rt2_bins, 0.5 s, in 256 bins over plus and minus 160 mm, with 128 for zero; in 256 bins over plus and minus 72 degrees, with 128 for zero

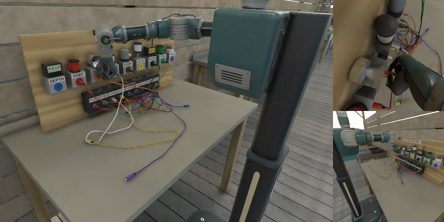R 665 117 212, 38 44 -81, -7 -86 -51, 0, tips 12 40 105, 18 61 109, 6 45 63, -10 43 56, -22 42 51. Base. Camera -189 663 557, 55 -69 -46, -76 -64 5

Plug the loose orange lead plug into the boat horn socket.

0 121 132 126 128 128 128 255 128 128 128 128 128 128 128 128 128 128 128 128 128 128 128 128 128 128
